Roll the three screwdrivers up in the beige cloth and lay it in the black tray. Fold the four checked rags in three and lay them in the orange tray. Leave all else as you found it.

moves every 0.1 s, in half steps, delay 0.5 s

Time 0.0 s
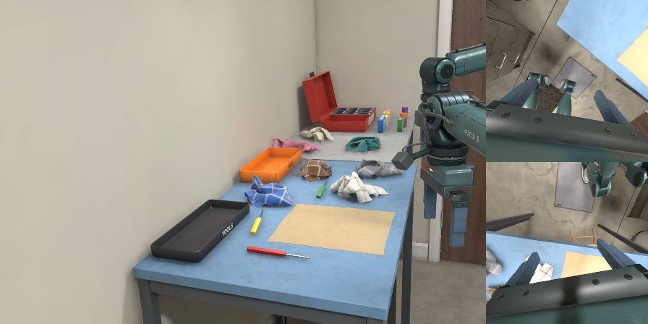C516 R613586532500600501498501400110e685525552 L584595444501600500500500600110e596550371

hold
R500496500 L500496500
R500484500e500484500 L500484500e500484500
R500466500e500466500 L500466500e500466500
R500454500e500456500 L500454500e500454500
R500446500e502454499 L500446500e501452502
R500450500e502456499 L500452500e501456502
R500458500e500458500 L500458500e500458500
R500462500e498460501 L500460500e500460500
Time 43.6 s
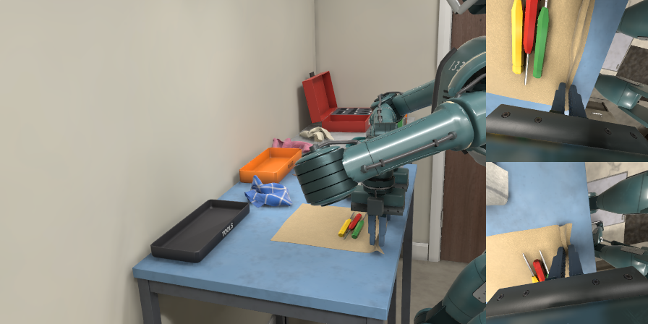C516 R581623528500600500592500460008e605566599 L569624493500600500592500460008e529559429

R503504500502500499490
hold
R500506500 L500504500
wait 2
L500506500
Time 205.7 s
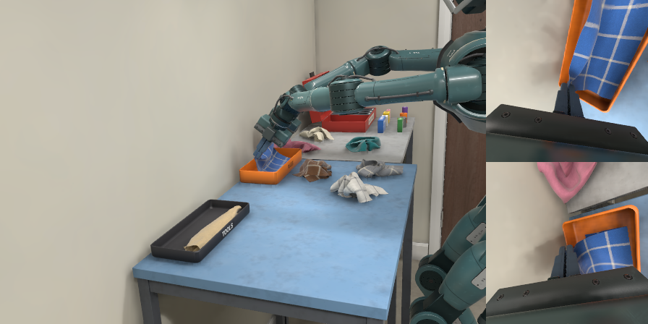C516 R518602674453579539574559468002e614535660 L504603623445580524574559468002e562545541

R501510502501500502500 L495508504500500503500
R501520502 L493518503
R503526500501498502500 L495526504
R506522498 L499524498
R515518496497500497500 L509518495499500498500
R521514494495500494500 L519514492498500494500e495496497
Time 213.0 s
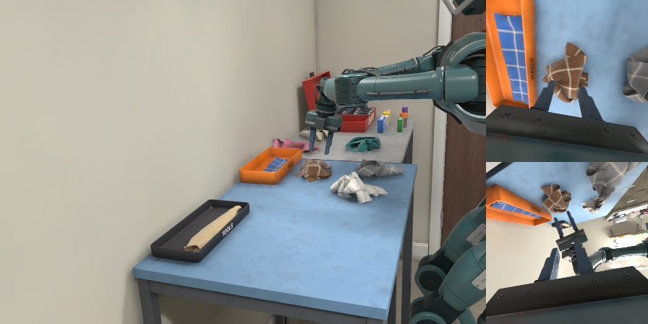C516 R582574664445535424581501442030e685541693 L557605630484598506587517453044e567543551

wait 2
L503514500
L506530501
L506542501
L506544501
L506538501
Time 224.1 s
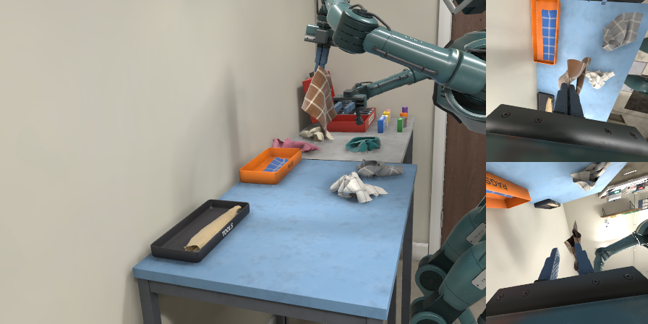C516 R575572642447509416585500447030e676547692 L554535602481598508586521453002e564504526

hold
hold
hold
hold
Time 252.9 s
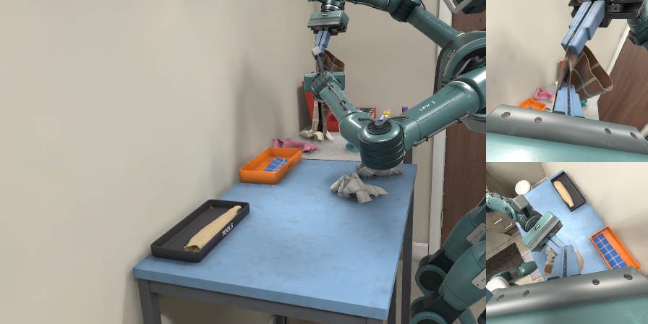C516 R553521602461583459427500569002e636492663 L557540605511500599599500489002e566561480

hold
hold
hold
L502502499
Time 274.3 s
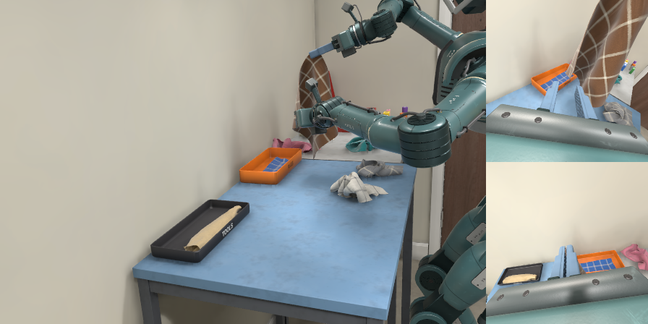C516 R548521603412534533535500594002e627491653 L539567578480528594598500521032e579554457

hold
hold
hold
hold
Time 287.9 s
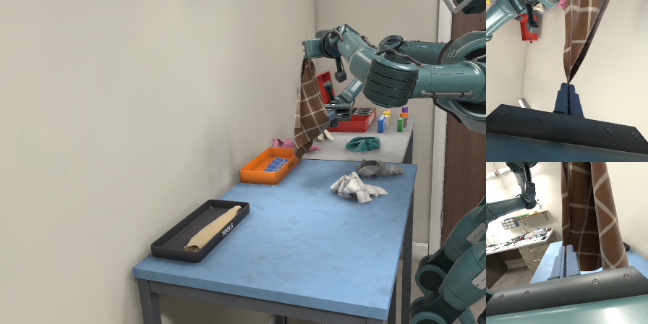C516 R557568596464499407407500536002e632528677 L546521595471518594404501471002e567528470

R503494500503500500526
hold
L500500500500502500500
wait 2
L500502500
hold
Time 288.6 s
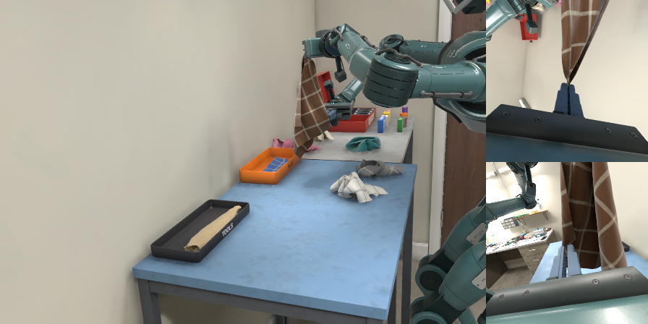C516 R557568596464500407407500536009e632527677 L546521595471517594404500471002e567528470

hold
hold
hold
hold
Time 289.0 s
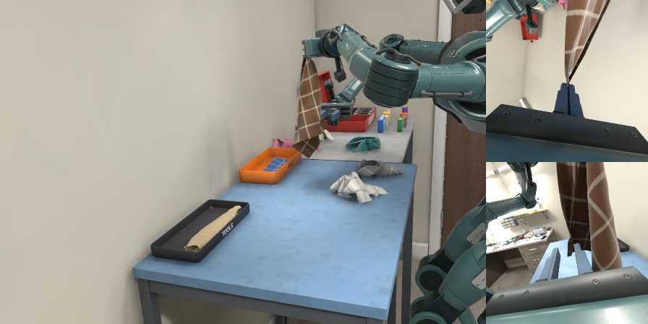C516 R557568596464500407407500536028e632527677 L546521595472517594404500471002e567528470

hold
hold
hold
hold
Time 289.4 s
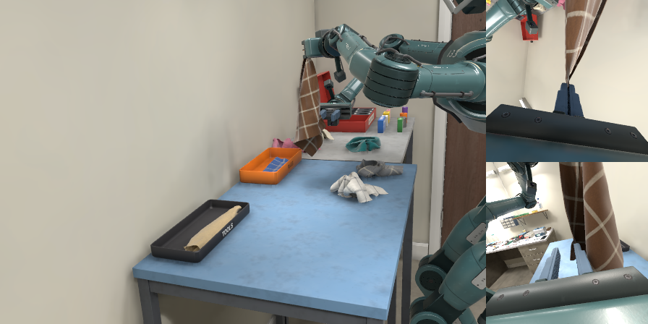C516 R557568596464500407407500536028e632527677 L546521595472517594404500471002e567528470

hold
hold
hold
hold
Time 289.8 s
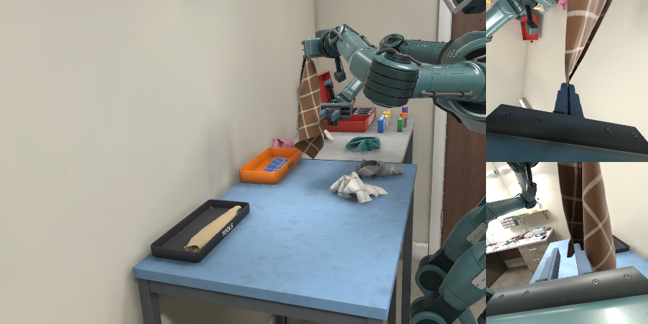C516 R557568596464500407407500536028e632527677 L546521595472517594404501471002e567528470

hold
hold
hold
hold
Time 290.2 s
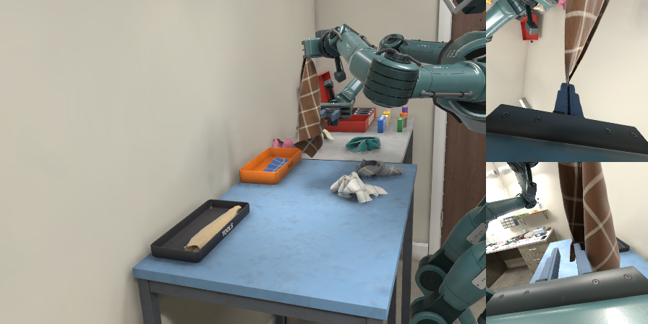C516 R557568596464500407407500536028e632527677 L546521595472517594404501471002e567528470

hold
hold
hold
hold
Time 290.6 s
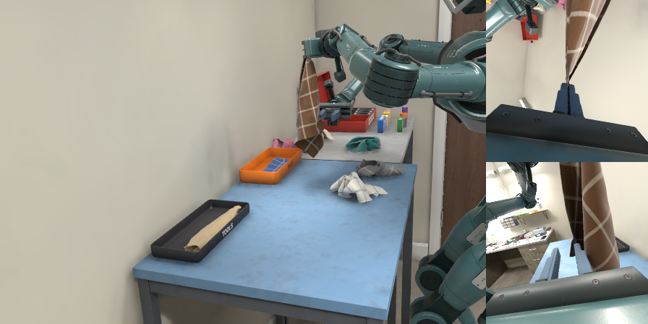C516 R557568596464500407407500536028e632527677 L546521595472517594404501471002e567528470

hold
hold
hold
hold
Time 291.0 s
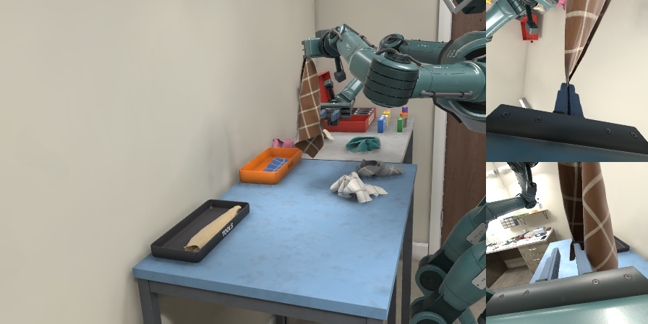C516 R557568596464500407407500536028e632527677 L546521595472517594404501471002e567528470

hold
hold
hold
hold
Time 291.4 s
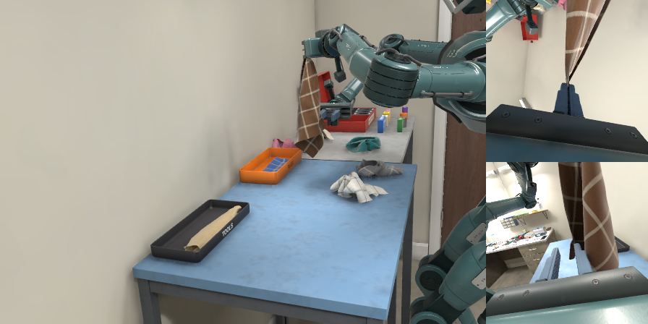C516 R557568596464500407407500536028e632527677 L546521595472517594404501471002e567528470

hold
R499512496
R498524494
R498530494
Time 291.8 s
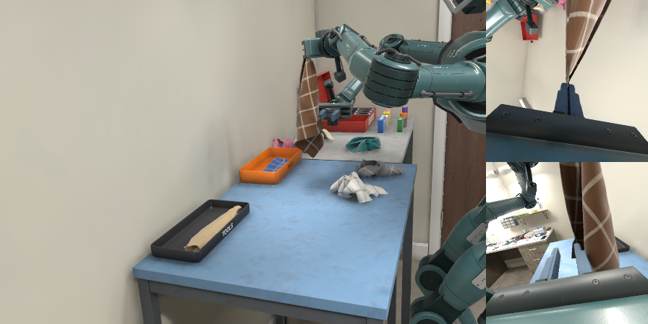C516 R557568596464500407407500536028e632527677 L546521595472517594404501471002e567528470

R498526494
R499516496
hold
hold
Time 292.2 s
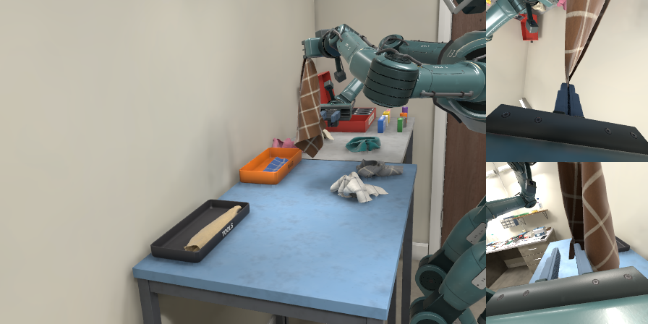C516 R557569596464500407407500536028e632527677 L546521595472517594404500471002e567528470

hold
hold
hold
hold
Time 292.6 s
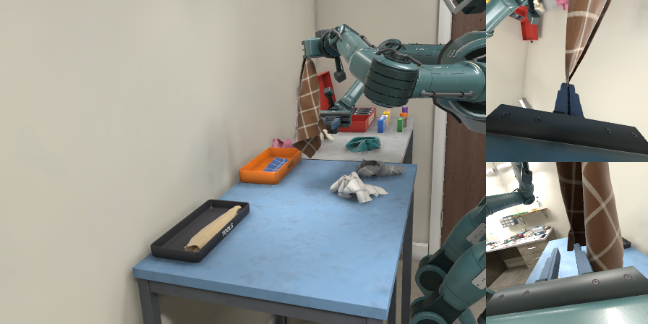C516 R556574595464500407407500536028e630531676 L546521595472517594404501471002e567528470

hold
hold
hold
hold
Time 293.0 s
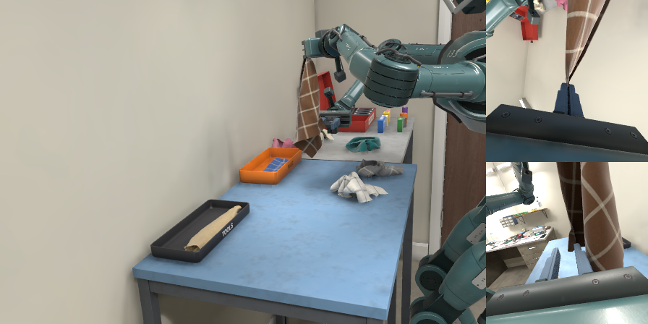C516 R556574595464500407407500536028e630531676 L546521595472517594404501471002e567528470

hold
hold
R497500497500506500500
R494498492499512498500
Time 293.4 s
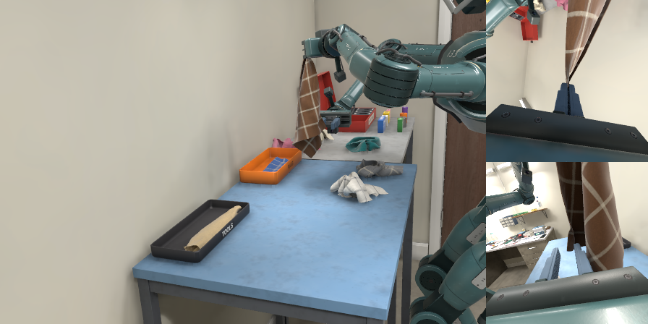C516 R556574595464500407407500536028e630531676 L546521595472517594404501471002e567528470

R492496491499516498500
R492494491500516500500
R495496491500516500500
R495498494500514500500
R497498497500510500500
hold
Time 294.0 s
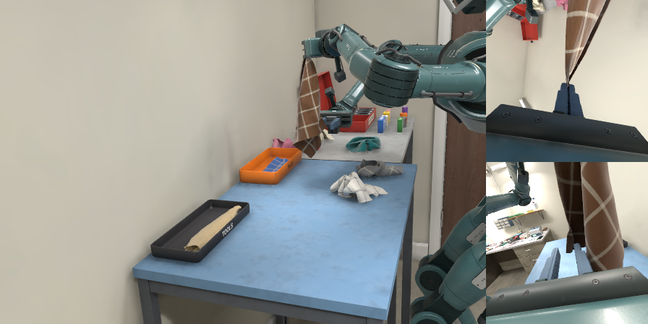C516 R556573594458500409409500542028e631532677 L546521595472517594404501471002e567528470

hold
hold
hold
R492500491
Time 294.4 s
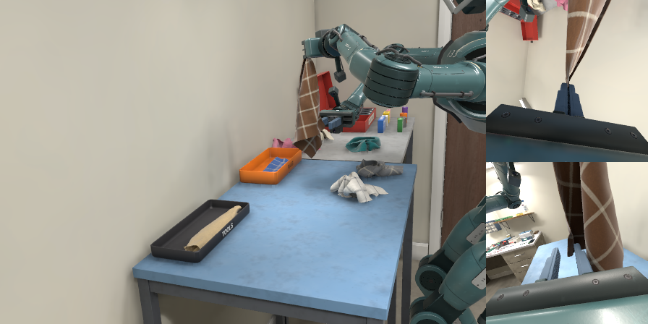C516 R554572592449500414414500551028e634535679 L546521595472517594404501471002e567528470

R487498484500500500472
R490498488
hold
L501500502
hold
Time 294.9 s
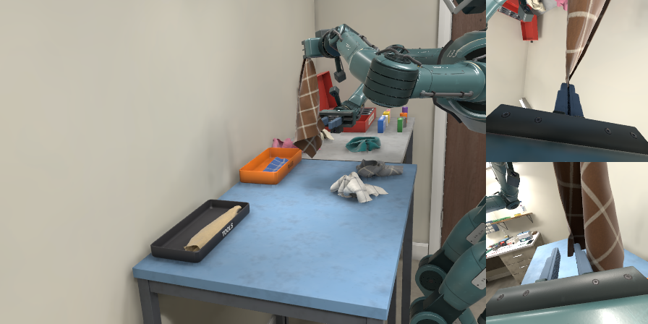C516 R554572592448500415415500552028e634536680 L546521595472517594404501471002e567528470

hold
hold
hold
hold
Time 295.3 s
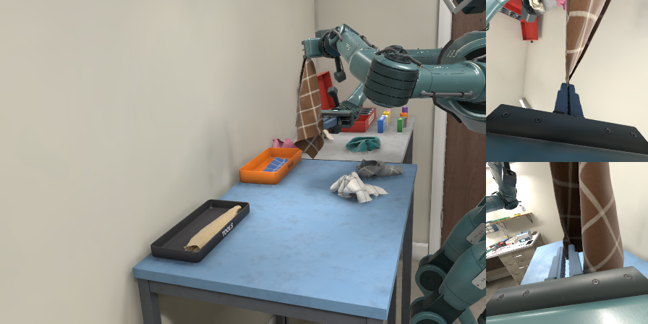C516 R552572590448500415415500552004e632536678 L546521595472517594404501471002e567528470

hold
hold
hold
hold
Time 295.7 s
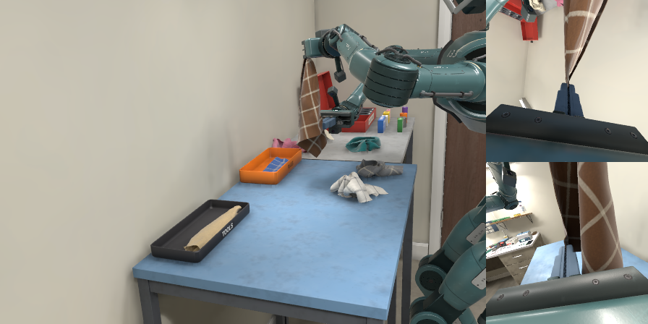C516 R552572590448500415415500552002e632536678 L546521596472517594404501471002e567528470

hold
hold
hold
hold
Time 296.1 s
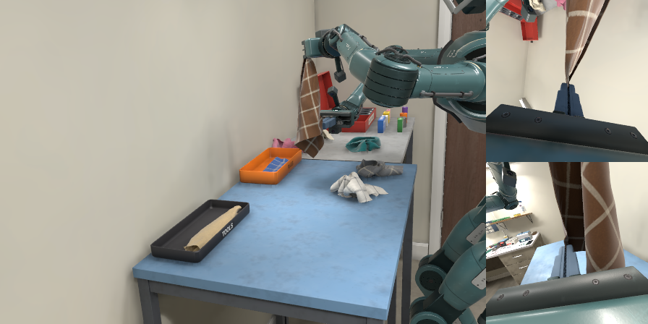C516 R552572590448500415415500552002e632536678 L546521596472517594404501471002e567528470

hold
hold
hold
hold
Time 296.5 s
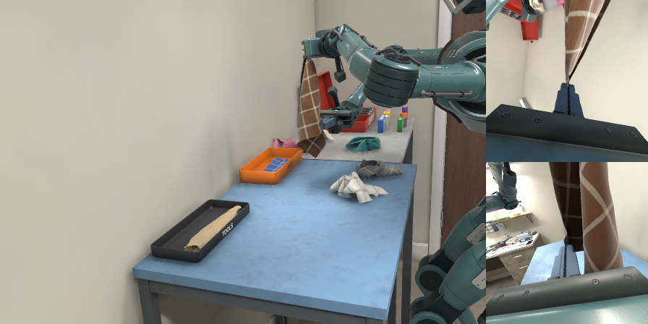C516 R552572590448500415415500552002e632536678 L546521596472517594404501471002e567528470

hold
hold
hold
hold
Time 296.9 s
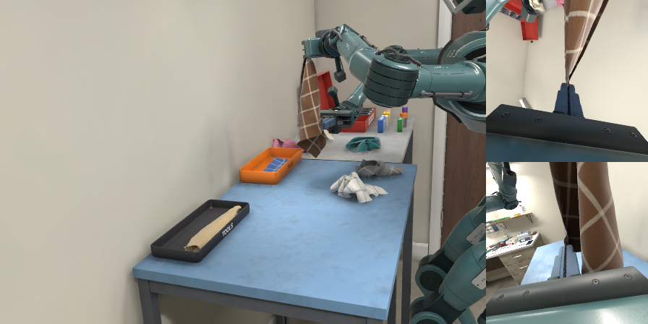C516 R552572590448500415415500552002e632536678 L546521596472517594404501471002e567528470

hold
hold
hold
R503496510503508497500 L499500498491490495500
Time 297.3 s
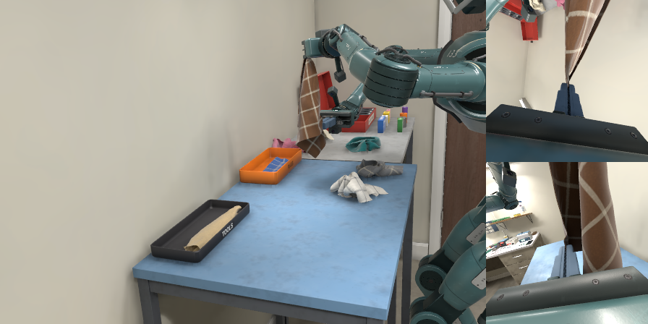C516 R552572590448500415415500552002e632536678 L546521596472517594404501471002e567528470

R509490521508516494500 L497502497480478488500
R516486529509518492500 L502498496476474486500
R515484531508518494500 L501498494479474486500
R516482533508518494500 L499498493479474486500
R518482532508518494500 L499498493477474485500
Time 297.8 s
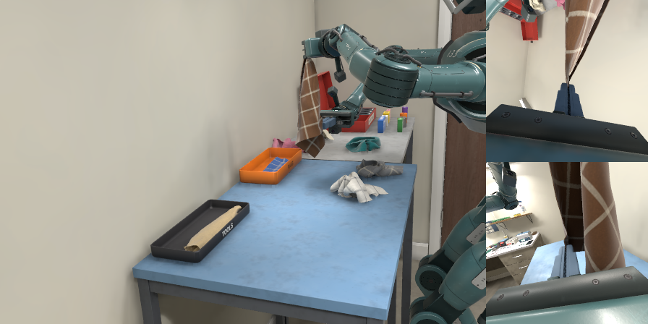C516 R552572590447500415415500553002e632536678 L546521595471518594404501471002e567528470

R517482527506516495500 L501498494479476486500
R515484521506512495500e563602511 L501500494481480490500
R513486526506514495500e556608499 L501500494482482491500
R512484534508518494500e549582497 L501500494481478490500e502458537
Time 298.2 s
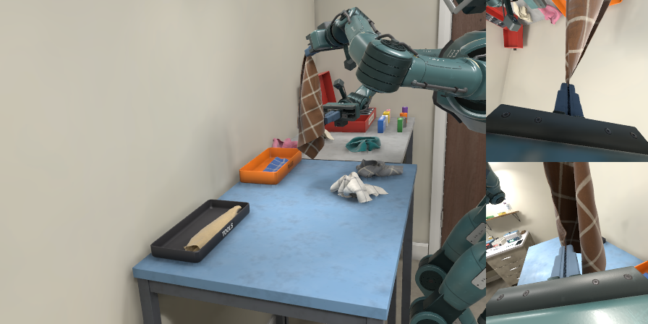C516 R555569596436508423423501564002e641537684 L546521594457536583412504453002e565521475

R509480536508520494500 L501500492480474485500
R508480532509514492500 L501502492482472484500
R507482528510508490500 L499504493486472483500
R506484523510504487500 L499506496491470479500
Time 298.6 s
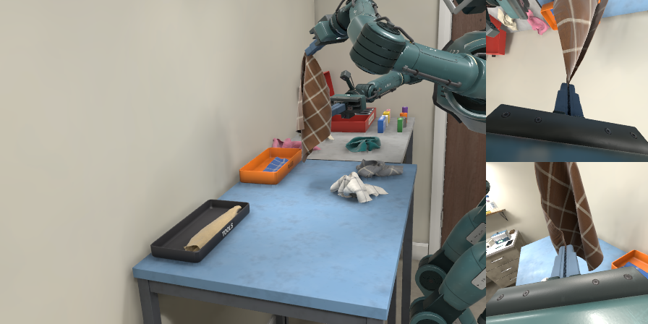C516 R559566602429515431431501572002e654549688 L546521593449552569421503439002e564513483

R506486521511502486500 L499506496492470478500
R506486521511500486500 L498508494494470479500
R506484521511500486500 L498508494494470479500
R505484519511500486500 L501506494494470479500
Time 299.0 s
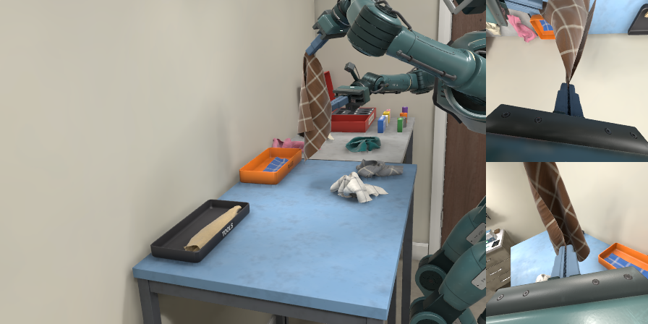C516 R561562609423523441439500579002e662559688 L546521592444566550434501425002e565505491

R505484519513500484500 L501506494494470479500e507482533
R504486520513500484500 L498508494494470479500
R502486519511500486500 L498510494494470479500
R502486519511500486500 L499510496492470478500
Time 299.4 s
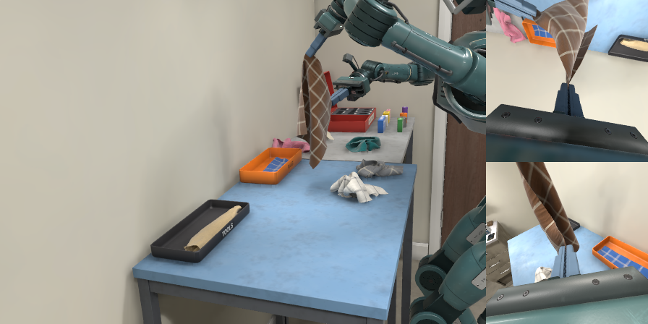C516 R563559614425536444440500580002e662552690 L545523590446577534453506412002e565501499

R504484517511500486500 L499510496492470478500
R502484519511502486500 L500510497494470479500
R502484519511500486500 L502510496494470479500e504494530
R504484520511500486500 L502508496494470479500e510486525
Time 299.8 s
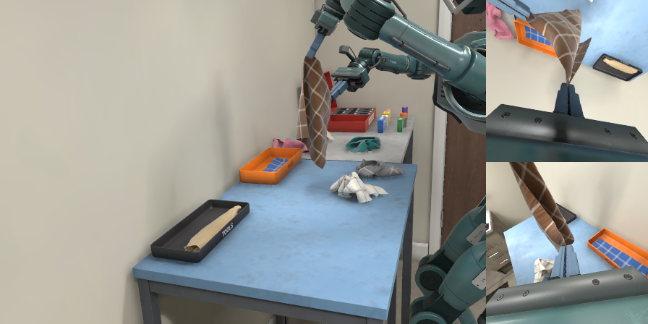C516 R564555618430549448440499580002e661546691 L545524589453586518475507404002e566497506

R504482520514498486500 L502508499498468481500e512482521
R502484519518492488500 L501510502504468486500e506492511
R502484519521488488500 L500510503508466491500e501500504
R502482519524486488500 L500514503511466494500
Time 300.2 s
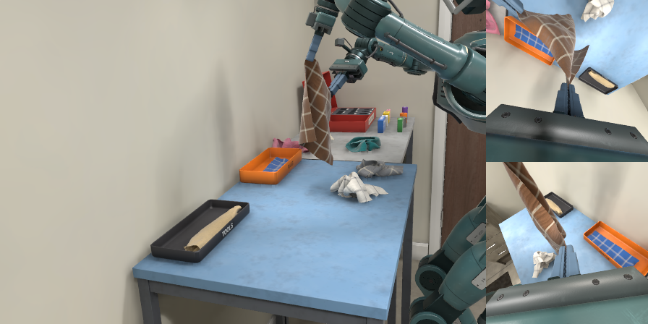C516 R565552622436560453440499580002e658542690 L545526588465593504497504400002e566497513

R502480522527484489500 L501516504512464493500
R499482521525484490500 L501516504512464493500
R499482521524486488500 L501516507512466493500
R498484523524486488500 L500518510512466493500
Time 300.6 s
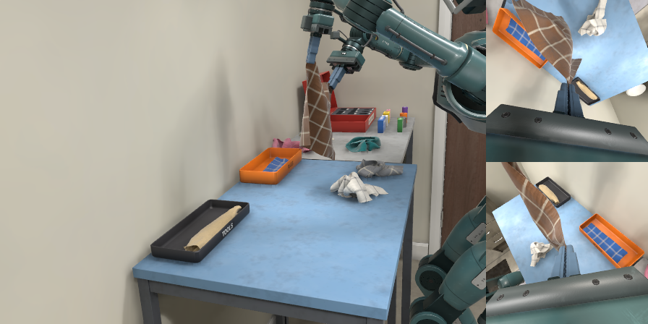C516 R565549625443570457438497578002e654536689 L545528588475597497518502402002e568494517

R498484523525484490500 L500518510512466493500
R496486524525484490500e478466482 L500518510512464493500e497504497
R496488527526486491500 L499516511512464496500e499500498
R492492535529488494500 L495514517513468503500
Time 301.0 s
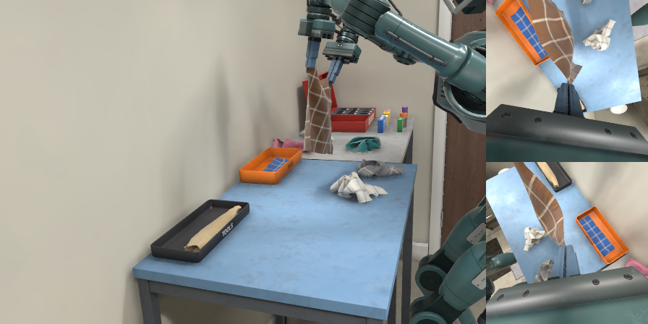C516 R566545630455583466428489568002e648531687 L545531589481598500546509412002e567496517

R487494541533490496500 L492514525515470509500
R483494545534492498500 L488514533516468513500
R481492546536492499500 L486514537514468514500
R483494542535492502500 L487512534514470514500
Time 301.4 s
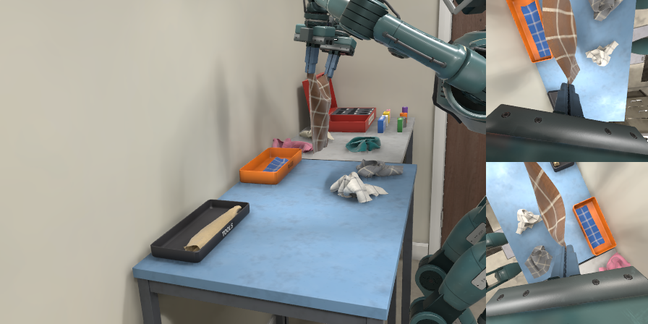C516 R565541635465591478420484557002e643524683 L546535591486599504568513427002e566498517

R487494534532492502500 L489508527514472514500
R494498518520496499500 L493502513509482508500
hold
hold
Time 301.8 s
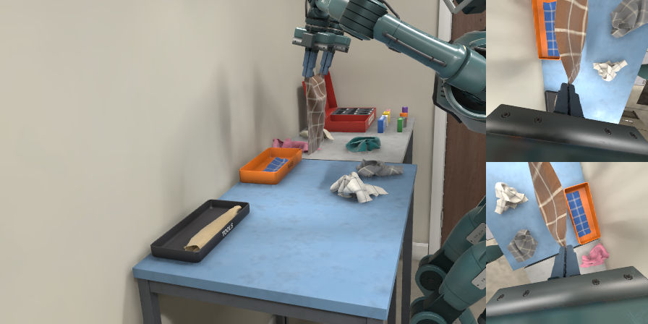C516 R562540644469595498415474546002e639519680 L544538597478597511581524447002e566498517

L500500500
hold
hold
hold
